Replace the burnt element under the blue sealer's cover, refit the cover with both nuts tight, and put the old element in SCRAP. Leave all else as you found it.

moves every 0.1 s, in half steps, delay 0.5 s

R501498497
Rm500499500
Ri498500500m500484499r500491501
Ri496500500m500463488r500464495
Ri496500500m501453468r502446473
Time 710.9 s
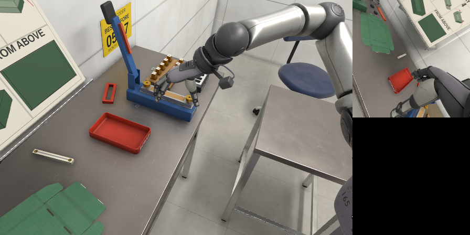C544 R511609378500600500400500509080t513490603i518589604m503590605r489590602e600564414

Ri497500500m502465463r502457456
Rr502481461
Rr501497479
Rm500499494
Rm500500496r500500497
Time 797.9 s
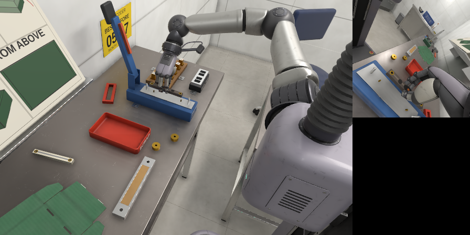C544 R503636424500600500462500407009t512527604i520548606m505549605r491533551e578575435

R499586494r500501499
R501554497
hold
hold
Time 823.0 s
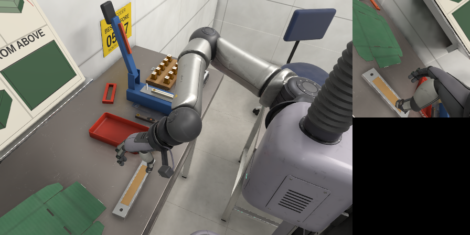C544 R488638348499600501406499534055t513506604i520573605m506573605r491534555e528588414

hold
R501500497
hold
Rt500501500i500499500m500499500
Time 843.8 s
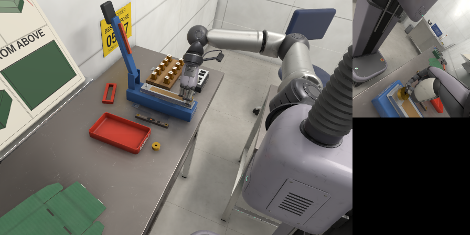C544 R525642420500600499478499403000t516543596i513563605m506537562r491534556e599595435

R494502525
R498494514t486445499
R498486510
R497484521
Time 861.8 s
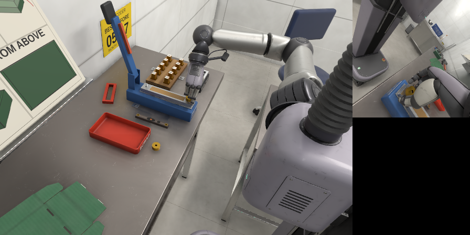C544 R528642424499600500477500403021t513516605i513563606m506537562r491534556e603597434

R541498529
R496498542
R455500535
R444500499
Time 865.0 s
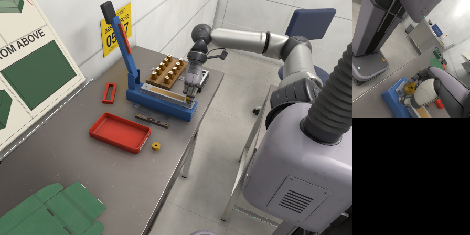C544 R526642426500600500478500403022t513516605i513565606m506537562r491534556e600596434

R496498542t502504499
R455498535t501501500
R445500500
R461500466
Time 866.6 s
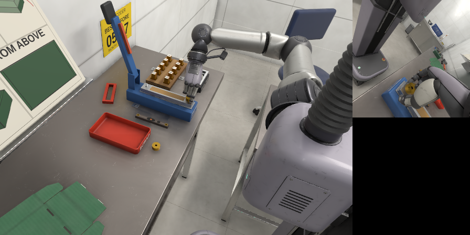C544 R526642426500600500478500403022t513517605i513565606m506537562r491534556e600596434

hold
hold
hold
R496498487
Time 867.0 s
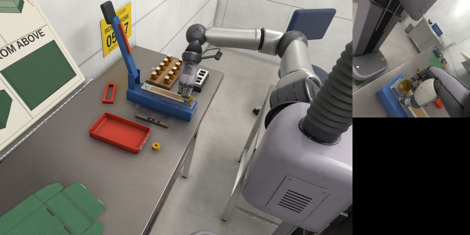C544 R524643424500600500478500403021t513516605i513563606m506537562r491534556e598594435

R493498477
R507498472
R523498480
R534498506t500502499
R529498532t502504499
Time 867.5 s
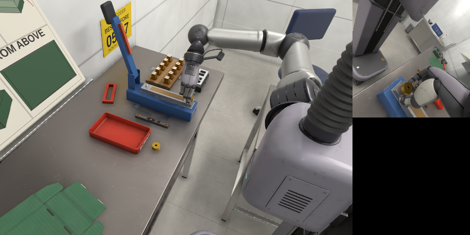C544 R525642424500600500478500403021t513516605i513563606m506537562r491534556e599595435

R491498545t501504499
R453500536t501501500
R444500499
R459500467t500499500
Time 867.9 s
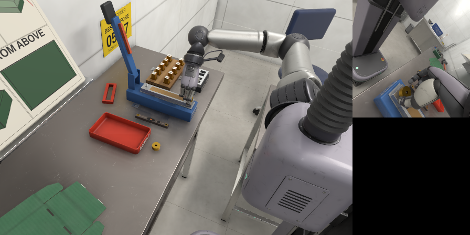C544 R525642421500600500477500403025t511512605i513563606m506537562r491534556e601596434

R504500454
R542498462
R555498498
R541498529
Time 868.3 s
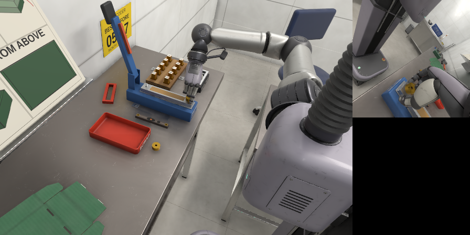C544 R527642426500600499478499403021t513517604i513565606m506537562r491534556e600596434

R494498543t502504500
R452500534t501502500
R444500499t500501500
R461500466
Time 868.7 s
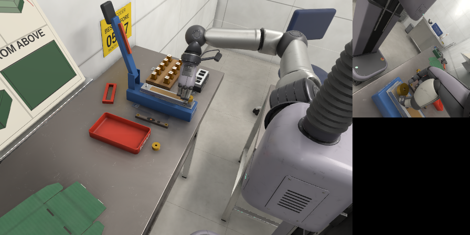C544 R524642421500600500478500403024t511513604i513563606m506537562r491534556e599594435

R506500453
R542498462
R555498498
R541498529
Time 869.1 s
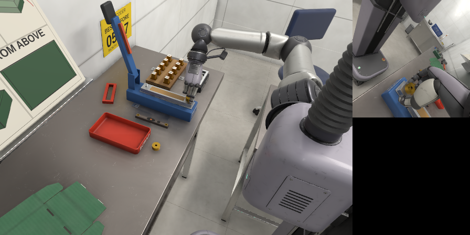C544 R525642426500600500478500403022t513516604i513566606m506537562r491534556e597593435

R496498542t503504500
R455500535t501501500
R445500500
R461500466
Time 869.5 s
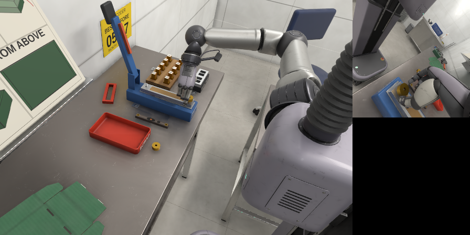C544 R525642421500600500478500403024t510513604i513563606m506537562r491534556e601596434

R506500453
R542498462
R555498498
R541498529
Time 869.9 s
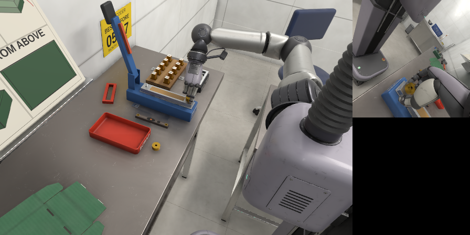C544 R526642426500600500478500403022t513516604i513565606m506537562r491534556e600596434

R496498542t503504500
R455498535t501501500
R444500499
R461500466
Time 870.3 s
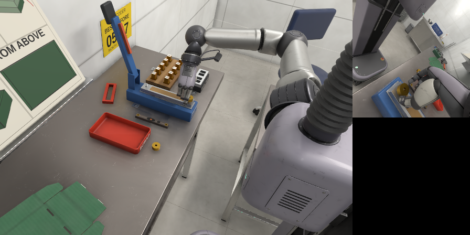C544 R525642421500600500478500403024t510513604i513563606m506537562r491534556e601597434

R504500454
R542498462
R555498498
R541498529t501503500
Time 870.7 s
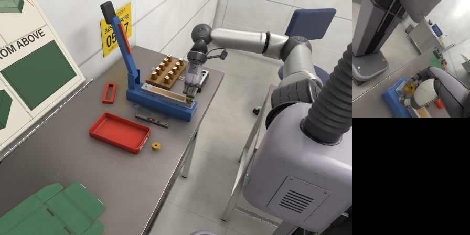C544 R526642426500600500478500403022t513516604i513565606m506537562r491534556e600596435

R496498542t501504500
R453500536t500501500
R444500499
R461500466
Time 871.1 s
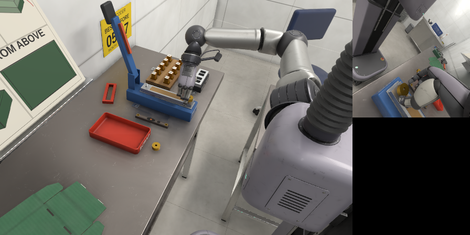C544 R525642421500600500478500403025t511513605i513563606m506537562r491534556e601597434

R506500453
R543498461
R553498499
R541498529t502503500
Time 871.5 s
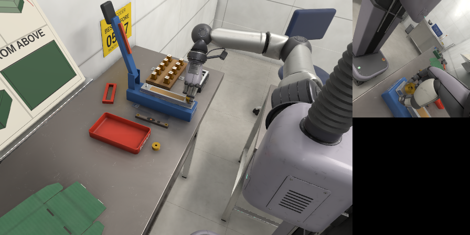C544 R525642426500600500478499403022t513516605i513566606m506537562r491534556e597593435

R494498543t502504500
R455498535t501501500
R444500499
R461500466
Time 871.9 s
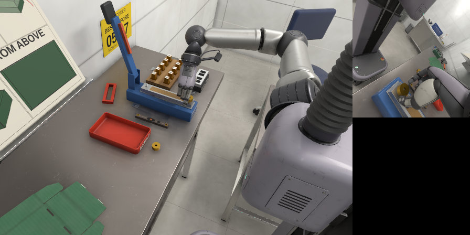C544 R525642421500600500478500403025t511512605i513563606m506537562r491534556e601597434

R504500454
R542498462
R555498498
R541498529
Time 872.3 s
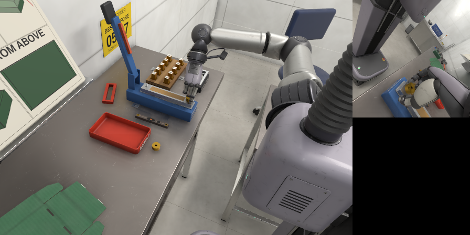C544 R525642426500600500478500403022t513516605i513566606m506537562r491534556e598593435

R496498542t501504500
R453500536t500501500
R444500499
R461500466
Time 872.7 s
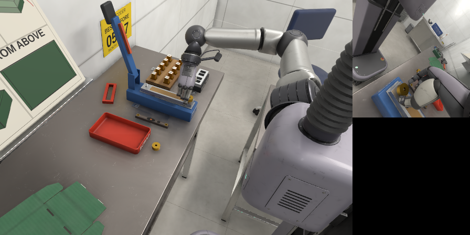C544 R524642421500600500478500403024t511513605i513563606m506537562r491534556e599594435

R506500453
R542498457
R545498474
R532498484
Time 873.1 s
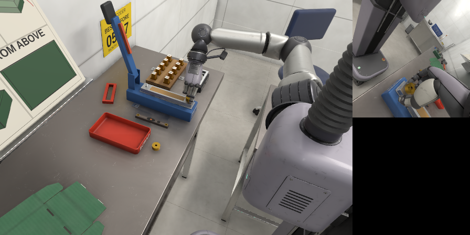C544 R526642426500600500478499403022t513516605i513565606m506537562r491534556e600596434

Rt503506500
hold
hold
hold
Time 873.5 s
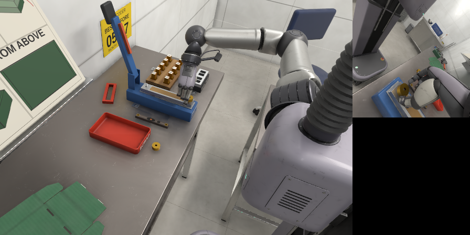C544 R524643421500600500478500403024t511513605i513563606m506537562r491534556e599594435

hold
R507498523t499501499
R509498545
R481500552t499500500
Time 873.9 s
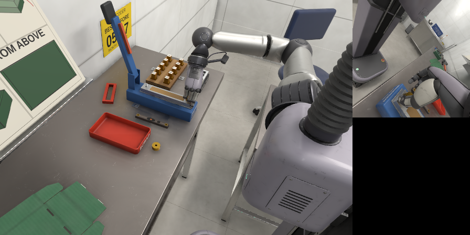C544 R528642419500600500477500403021t513516605i513563606m506537562r491534556e603599434

R452500539t500499500
R452500510
R470498488t500499500
R498500479i500496499
R515498481i500499500
